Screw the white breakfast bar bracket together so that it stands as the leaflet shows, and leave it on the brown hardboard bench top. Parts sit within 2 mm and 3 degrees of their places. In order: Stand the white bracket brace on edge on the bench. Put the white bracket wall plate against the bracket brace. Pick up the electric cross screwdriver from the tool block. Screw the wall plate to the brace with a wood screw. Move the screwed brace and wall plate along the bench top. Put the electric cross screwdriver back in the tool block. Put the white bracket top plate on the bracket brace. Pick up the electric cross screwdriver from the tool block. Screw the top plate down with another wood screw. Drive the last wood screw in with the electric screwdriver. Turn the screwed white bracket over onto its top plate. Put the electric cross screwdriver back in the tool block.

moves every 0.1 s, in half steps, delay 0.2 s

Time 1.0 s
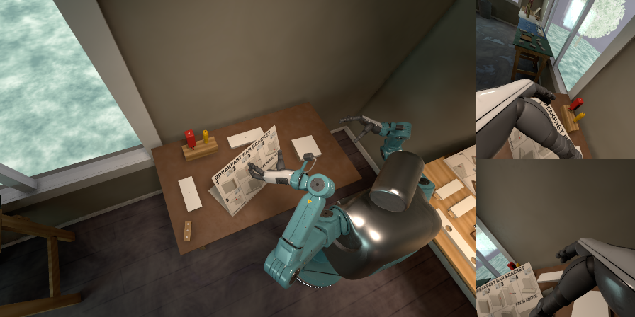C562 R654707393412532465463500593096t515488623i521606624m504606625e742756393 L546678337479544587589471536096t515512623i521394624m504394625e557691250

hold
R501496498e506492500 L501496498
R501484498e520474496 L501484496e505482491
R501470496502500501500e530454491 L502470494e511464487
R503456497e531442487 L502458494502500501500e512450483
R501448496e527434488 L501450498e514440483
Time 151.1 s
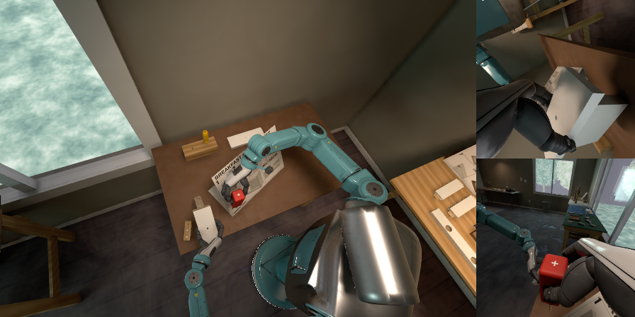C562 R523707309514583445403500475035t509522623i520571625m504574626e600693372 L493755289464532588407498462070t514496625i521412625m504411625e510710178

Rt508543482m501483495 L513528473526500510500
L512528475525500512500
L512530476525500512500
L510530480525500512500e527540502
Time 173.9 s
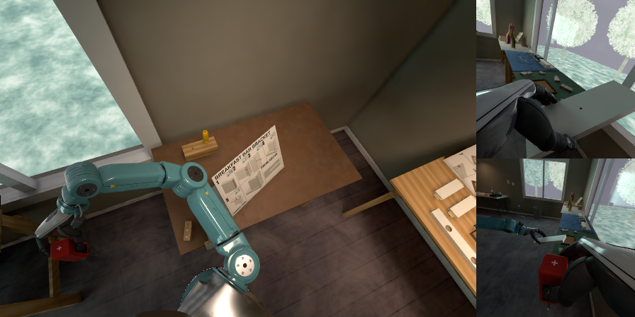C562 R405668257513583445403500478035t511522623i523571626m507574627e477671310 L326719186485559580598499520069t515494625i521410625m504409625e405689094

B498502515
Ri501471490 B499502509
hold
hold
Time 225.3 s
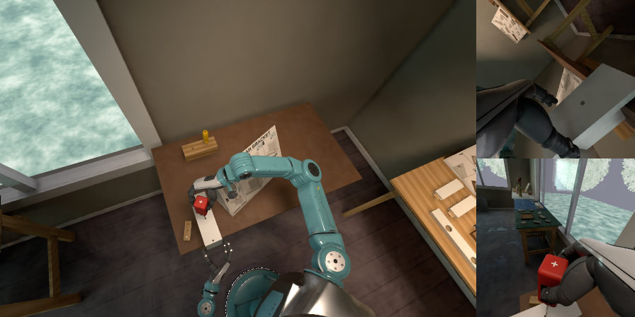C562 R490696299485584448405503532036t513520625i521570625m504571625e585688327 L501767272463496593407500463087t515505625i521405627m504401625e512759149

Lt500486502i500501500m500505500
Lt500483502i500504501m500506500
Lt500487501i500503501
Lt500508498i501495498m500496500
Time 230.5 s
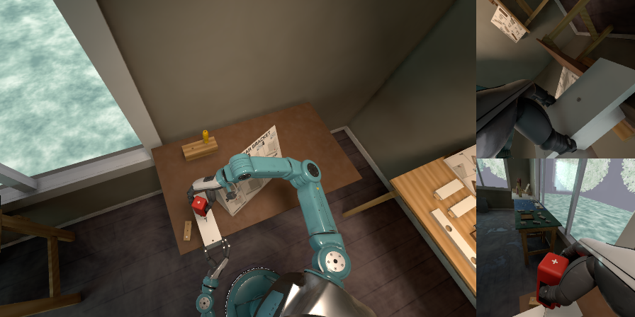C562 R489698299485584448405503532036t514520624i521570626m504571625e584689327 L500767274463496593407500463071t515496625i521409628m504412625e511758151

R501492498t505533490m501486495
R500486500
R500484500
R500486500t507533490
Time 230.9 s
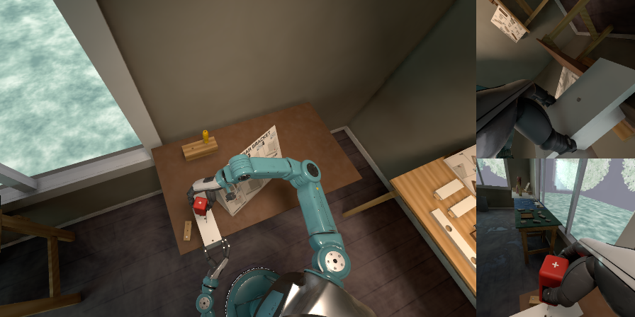C562 R489698299484584448405503532036t510520624i521570625m505572626e585689327 L500767274463496593407500463071t515496625i521409628m504412625e511758151

R500490500
hold
hold
hold
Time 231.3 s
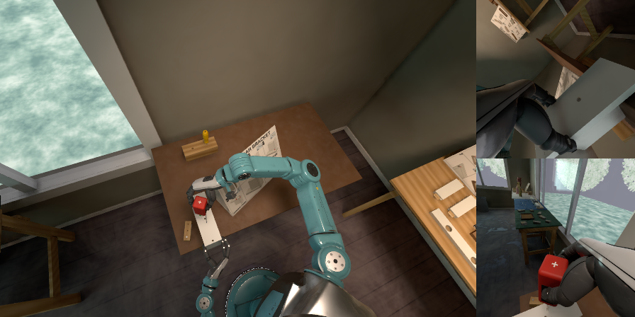C562 R489696299484584448405503532036t512520624i522570625m505572625e584688327 L500767274463496593407500463071t515496625i521409628m504412625e511758151

R504500499t507533489
R508500496
R509500497
R509498497
hold
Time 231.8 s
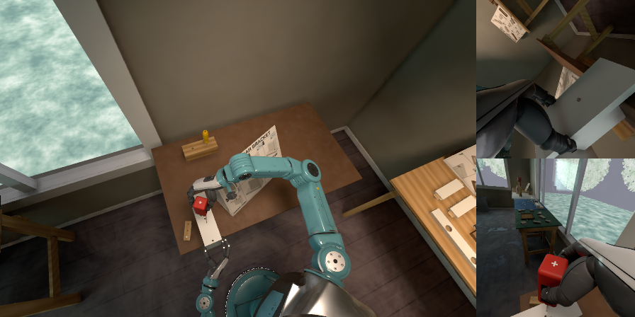C562 R490696298484584448405503532036t514520624i522570625m505571625e585688327 L500767274463496593407500463071t515496625i521409628m504412625e511758151

hold
Lt501454492i500520501
hold
Rt506534489
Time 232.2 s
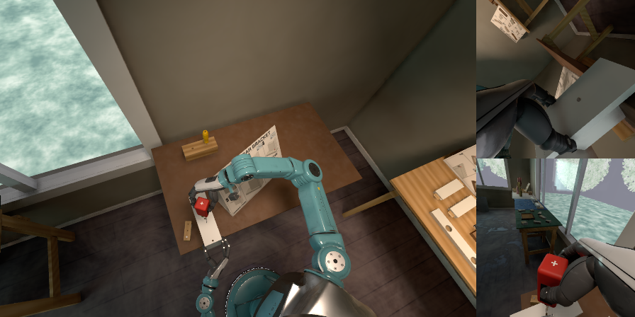C562 R491696298484584448405503532036t515520624i522570625m505571625e586688327 L500767274463496593407500463071t515496625i521409628m504412625e511758151

Lt500476499i500510501m501508499
Lt501500500i500499500m500501500
Lt500501500m500499500
Lt500501500i500498500m500498500
Lt500501500m500498500
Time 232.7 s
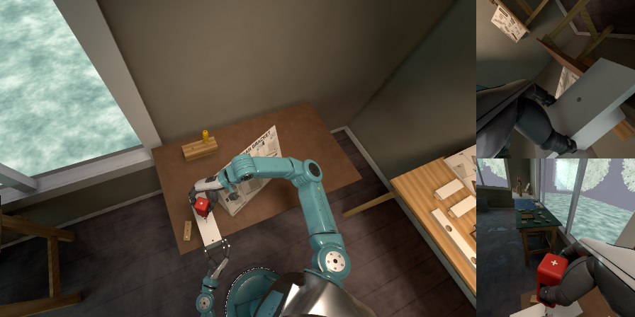C562 R491696298484584448405503532036t517520624i521570625m505571625e586688327 L500767274463496593407501463074t515498625i521409628m504411625e511758151

Lt500502500m500498500
Lt500510499i500494499m500488500
Lt500510499i500489497m500486500
Lt500508499i500486496
Li500490497
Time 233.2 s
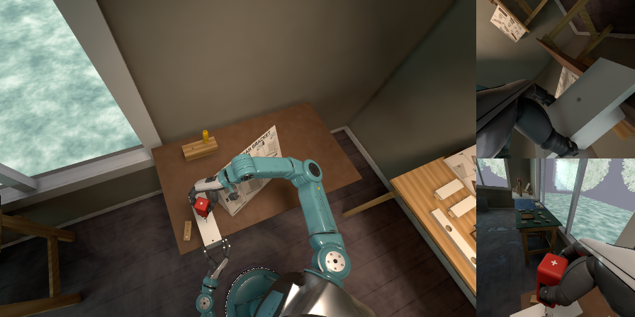C562 R491696298484584448405503532036t517520624i521570625m505571625e586688327 L500767274462496593407500462082t515503625i521407628m504406626e511758151

Lt500502500i500495499
hold
hold
hold
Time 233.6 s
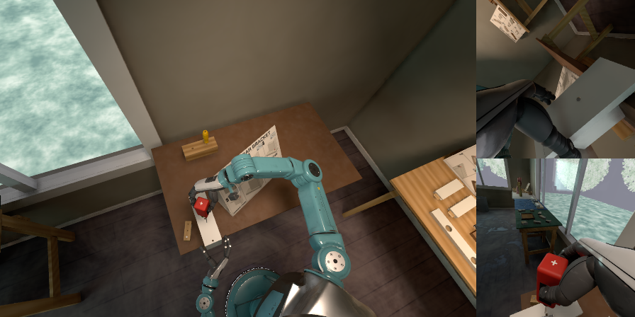C562 R491696298484584448405503532036t517520624i521570625m505571625e586688327 L500767274462496593407500462096t515511623i521395624m504395625e511758151

hold
L509502480
L517500459i500501501
L523488447
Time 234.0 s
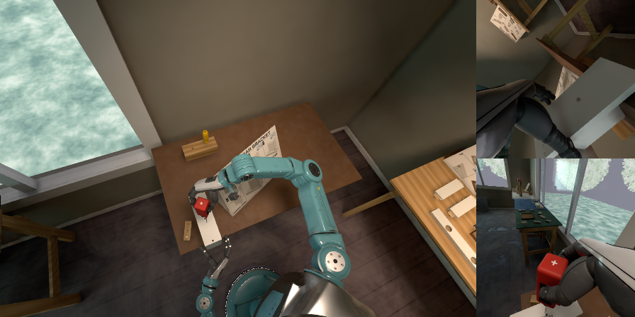C562 R491696298484584448405503532036t517520624i521570625m505571625e586688327 L500767273462496593407500462096t515511623i521394624m504395625e511758151

L523470448
L515440467
L506412487e424468476
L501400496e441474494
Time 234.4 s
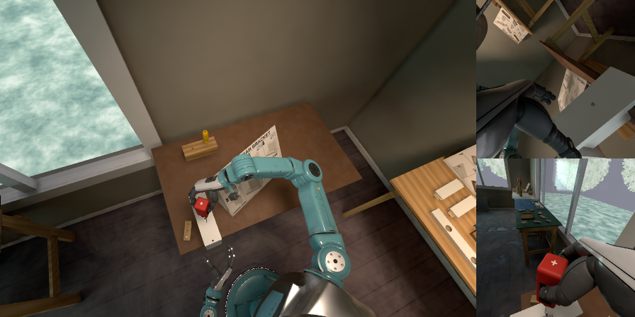C562 R491696298484584448405502532036t517520624i521570625m505571625e586688327 L505763263462497593407500462096t515511623i521395625m504395625e511758140

L503402499e487494508
R502500501 L502422501
Rt503534490m500488496 L500446500
L498472499
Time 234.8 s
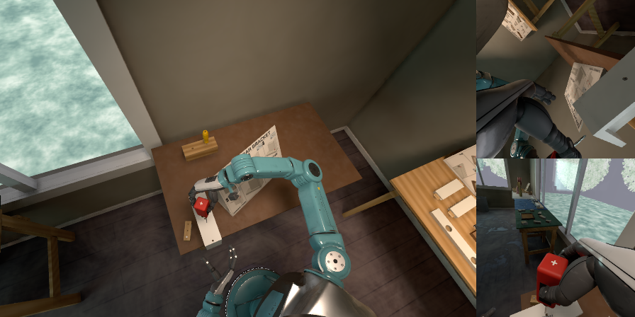C562 R491696298484584448405503532036t517520624i521570625m505571625e586688327 L505743262462496593407500462096t515511623i521395625m504395625e501754138

hold
L500498500
hold
hold
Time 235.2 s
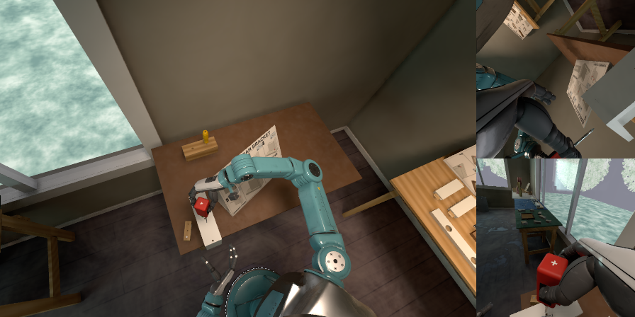C562 R491696298484584448405503532036t516520625i521570625m505571625e586688327 L505738262462496593407500462096t515511623i521395625m504395625e503755140

Lm500501500
Li498499500m500515500
Lt500501500i496499499m500541487
Li495499499m501554464
Lm502543452
Li498497499m502520463
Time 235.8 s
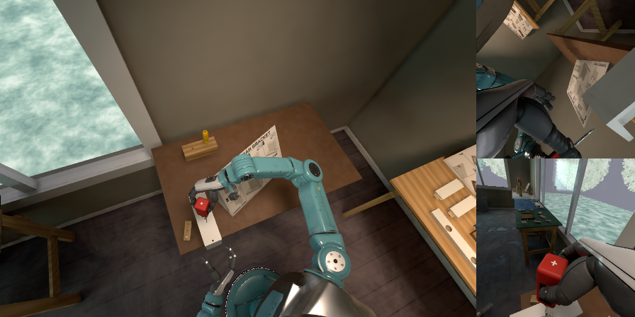C562 R491696298484584448405503532036t516520625i521570625m505571625e586688327 L505738262462496593407500462080t515512623i517397625m504436612e503755140

Lm501506483
Lm501501495
hold
Lm500500499 B501499496
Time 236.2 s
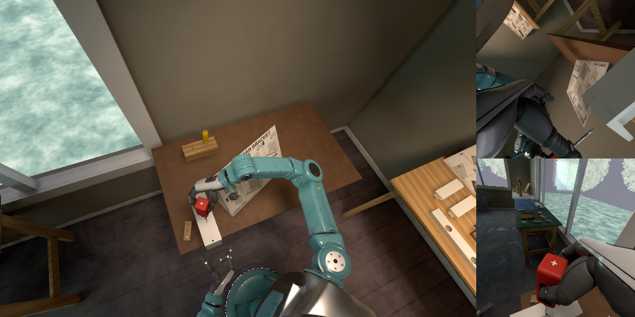C562 R491696298484584448405503532036t516520625i521570625m505571625e586688327 L505738262462496593407500462072t515512623i515395624m506456576e503755140

B502497484
B503493467
B504490451
B505488441
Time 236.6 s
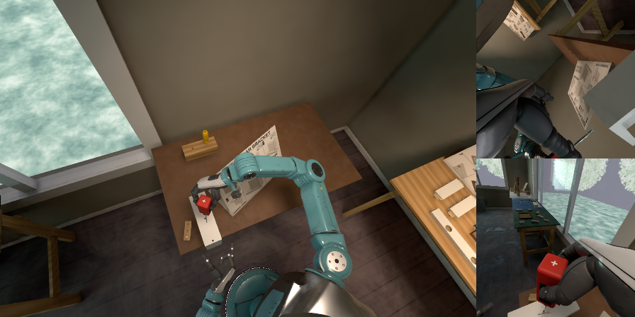C562 R496696303482584449407503537036t516520625i521570625m505571625e593688328 L508738267467496594406500467072t515512623i515395624m506456574e500755145

B505486436
B505486436
B504488442
B503490453
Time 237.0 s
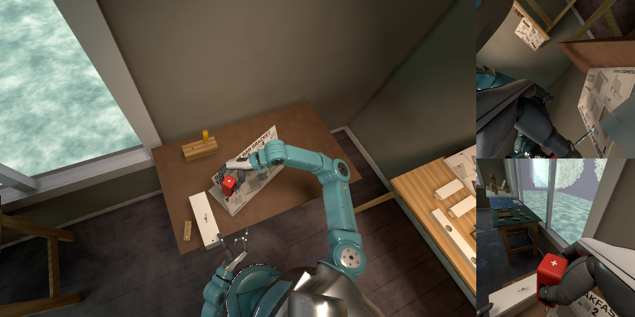C562 R521696323472584453416502554036t516520625i521570625m505571625e620688329 L526738285486496599401500486072t515512623i515395624m506456574e494755167

B503493467
B502497484
R498498499
hold
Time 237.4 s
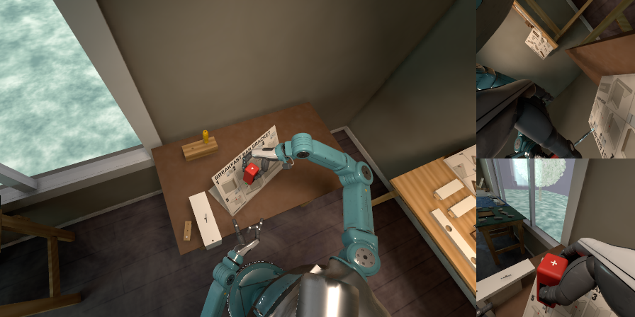C562 R536696332467584456422502563036t516520625i521570625m505571625e635688327 L537738294496496600400500496072t515512623i515395624m506456574e493755180

hold
hold
hold
hold
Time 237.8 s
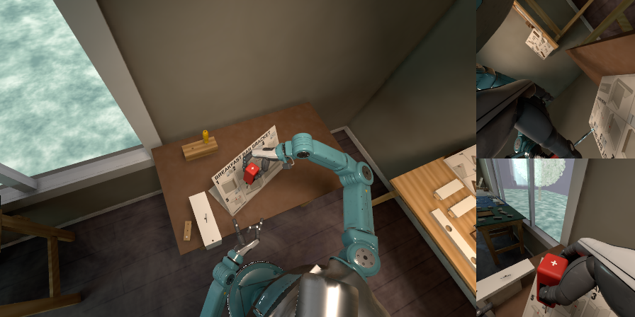C562 R535696332468584456422503562036t516520625i521570625m505571625e635688327 L537738293496496600400500496072t515512623i515395624m506456574e493755179

R501518490497498501500 L483496495492504498500t500499500i500501500
R505540478494496505500 L463494490485506493500t500494502i500506502
R508566469493494508500 L444492486476510490500t500488501i500511501
R508580461491492510500 L431490484470514488500t500486501i500515499
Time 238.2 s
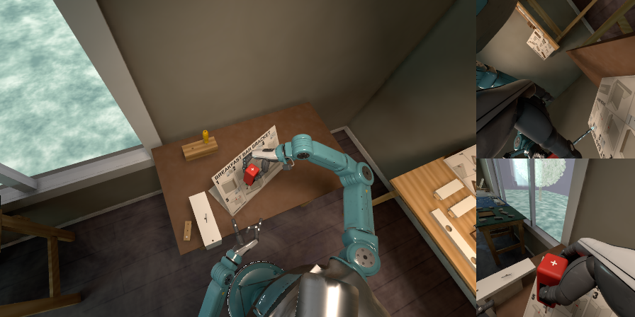C562 R536700330467583454421503561036t516520625i521570625m505571625e637690326 L533737292498502600400502498069t515511623i515396624m506456574e489753179

R508588456491492510500 L426488483468514488500t500489498i500512496
R508590454491492510500 L423488484466514487500t500491493i500510489
R507592452496490505500 L427488485466514489500t500489486i500511484
R503590451500490500500 L432490491465510491500t501490485i501510487
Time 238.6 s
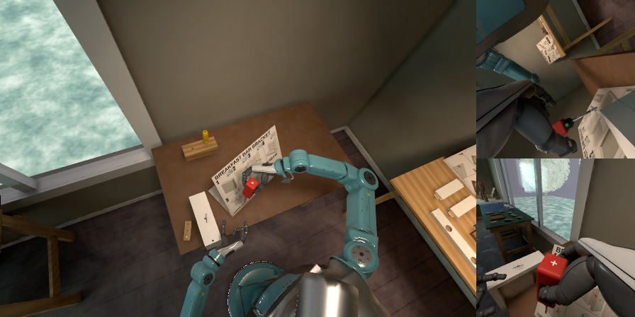C562 R537718321464577448418500557036t516520625i521570625m505571625e645698322 L518736289509524597401511507044t515495622i515414621m506456574e476744179

R499584451508492494500 L440492496463508492500t501490488i501510493
R496578453515494492500e492518499 L448494500462504494500t501488494i501510498
R498562461515494492500 L458496506461502496500i502511500
R498542472511496493500 L467500511462500501500t501489499i501505500
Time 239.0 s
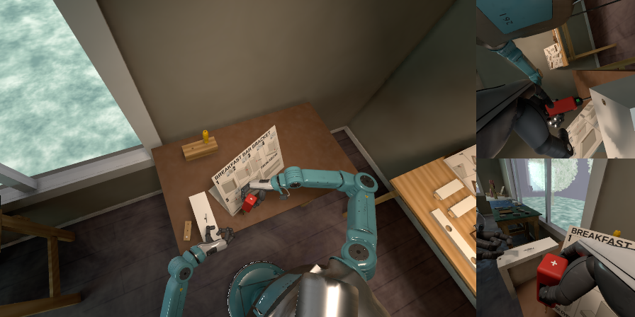C562 R537735312468580448415500552036t516520625i521570625m505571625e646703321 L507735288517545588402518509027t516483608i516426608m506456574e468737182

R499520485506498495500 L476502516461498502500t501493500i501505500
L481504519461494504500t501495500
L485504520461494504500t500502499i501507498m500500499
L485504520463494505500t500504500i500501500m500501500
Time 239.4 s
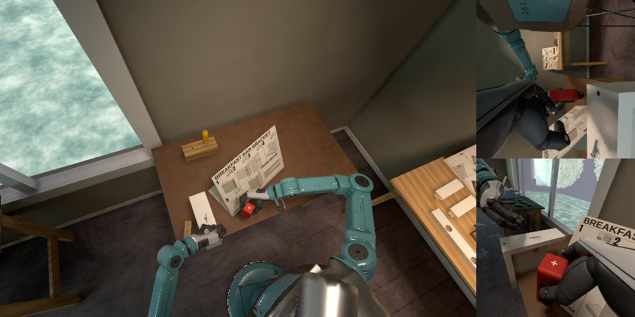C562 R537743307473584453413500550036t516520625i521570625m505571625e644705321 L500736290516568572402520503010t517471607i518435608m506456574e462729190

L487504521463494505500t500499500m500500501
L487504521462494507500t501492497i501506497m500500499
L484506522462494507500t500499500i500499500m500499500
L484506522462494507500t500500501i499498501
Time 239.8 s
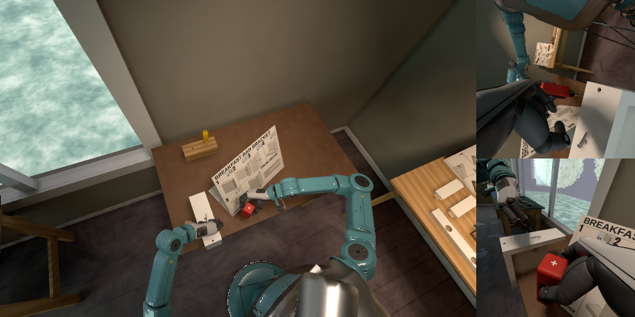C562 R537743307473584453413500550036t516520625i521570625m505571625e644705321 L497738294509587548401514493007t518470606i518439607m506457574e461719205

L486506523463496505500m500500501
L486506523463496505500
L487508521463494505500
L487506521465494506500
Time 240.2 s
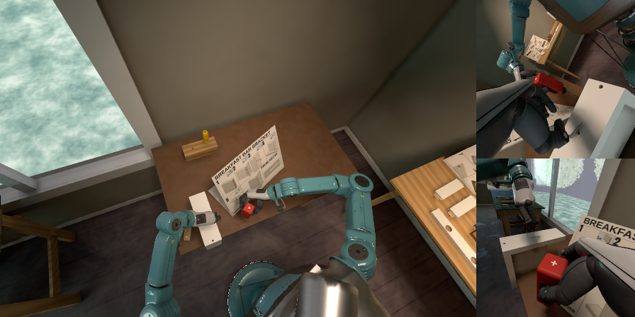C562 R537743307473584453413500550036t516520625i521570625m505571625e644705321 L494739297505597526401509487008t518470607i518437608m506456574e463712215

L488504517473496506500
L492504512482498505500
L496502505491498503500
hold
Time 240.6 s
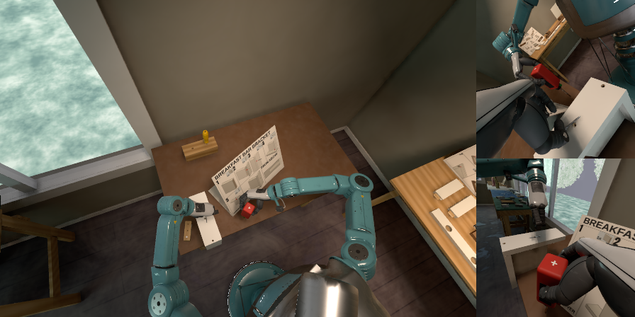C562 R537743307473584453413500550036t516520625i521570625m505571625e644705321 L491741300501600502402501483008t518470607i518437608m506456575e471703230

hold
L500500500500500500500
hold
hold
L500518500
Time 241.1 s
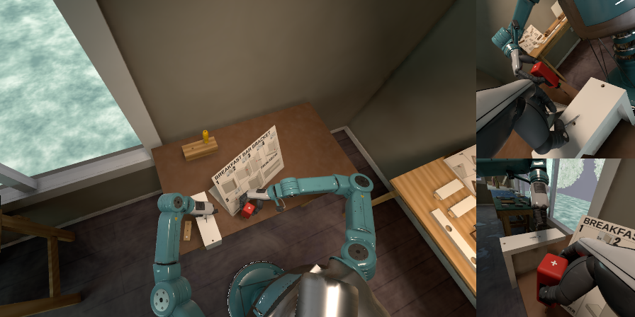C562 R537743307473584453413500550036t516520625i521570625m505571625e644705321 L491741300500600500402500482008t518470607i518437608m506456575e472702230

L499536502500498500500
L501544503
L501540503
L500530500
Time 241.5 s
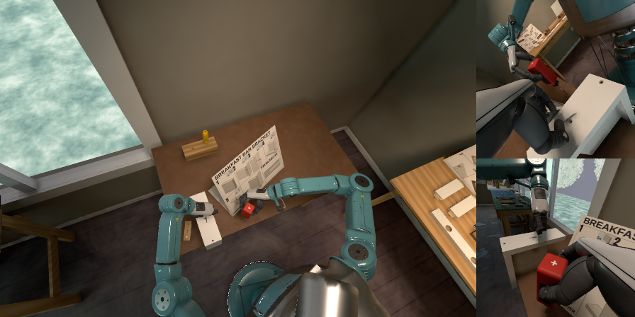C562 R537743307473584453413500550036t516520625i521570625m505571625e644705321 L491747301500600500402500481008t518470607i518437608m506456575e473705230

L500518500
L500512500
L500508500
hold
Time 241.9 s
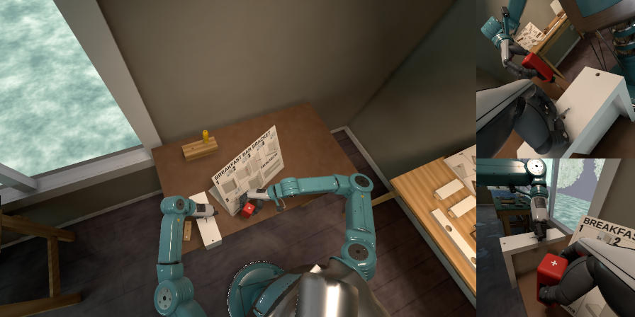C562 R537743307473584453413500550036t516520625i521570625m505571625e644705321 L491752301500600500402500481008t518470607i518437608m506456575e473707230

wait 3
Lt500497500i500503500
L500502500t500495499i501505500
hold
L500502500t500497500i501505500
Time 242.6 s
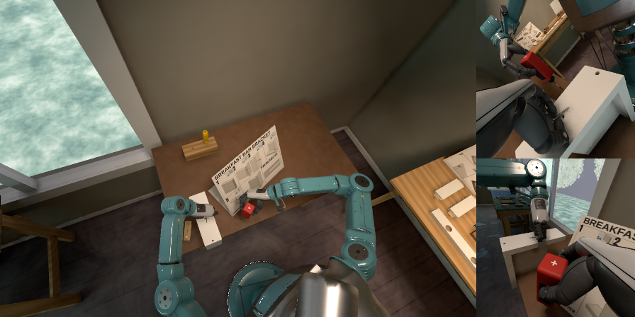C562 R537743307473584453413500550036t516520625i521570625m505571625e644705321 L491752301500600500402500481006t518468607i518438608m506456575e473707230

Li500505500
Lt500499500
Lt500498500i500504501
Lt500497500i501504500
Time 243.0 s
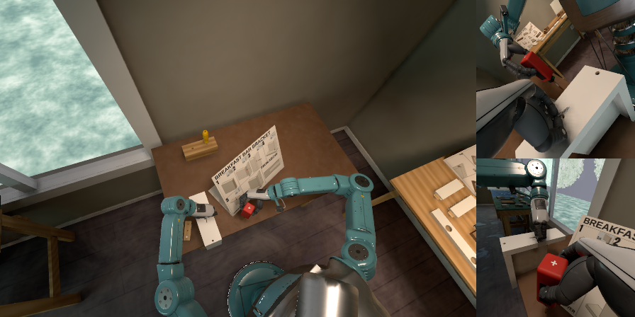C562 R537743307473584453413500550036t516520625i521570625m505571625e644705321 L491752301500600500402500481000t518464607i519444607m506456574e474707230

Lt500497500
Lt500496500
Lt500499499
Lt500498498i500503499m500500497
